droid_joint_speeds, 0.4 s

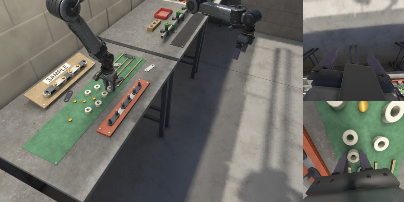R joints 11 73 -103 105 3 -33 -13, 36 -396 869, 0 0 -100, -97 -26 0, 35. L joints 17 -2 -7 84 0 -101 7, 526 185 1041, 0 0 -100, 0 -100 0, 94. Torso joints 686. Base. Camera 831 -975 1726, -45 54 -71, 76 65 2

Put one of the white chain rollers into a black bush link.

[0.01, 0.09, 0.01, 0.14, -0.01, -0.05, -0.02, 0.74, 0.00, 0.00, 0.00, 0.00, 0.00, 0.00, 0.00, 0.00, 0.000, 0.000, 0.000, 0.000]
